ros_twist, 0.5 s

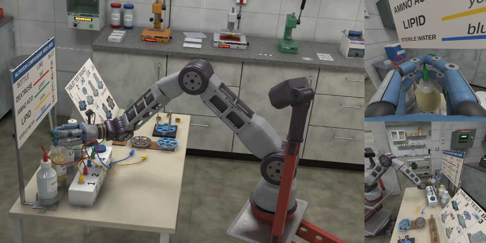R 1058 298 206, 61 79 3, 79 -61 -8, 0, tips 18 -6 146, 18 4 146, -18 13 146, -18 -13 146. Base. Camera -1 1514 1025, 38 -82 -42, -89 -45 7

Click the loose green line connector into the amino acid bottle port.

twist: {linear: {x: 0.000, y: 0.000, z: -0.022}, angular: {x: 0.00, y: 0.00, z: 0.00}}
gripper: {position: 0.000}
thumb: {thumb_x: 0.000, thumb_y: 0.000, thumb_z: 0.000}
index: {index_x: 0.000, index_y: 0.000, index_z: 0.000}
middle: {middle_x: 0.000, middle_y: 0.000, middle_z: 0.000}
ring: {ring_x: 0.000, ring_y: 0.000, ring_z: 0.000}
cmd_vel: {linear: {x: 0.000, y: 0.000}, angular: {z: 0.000}}
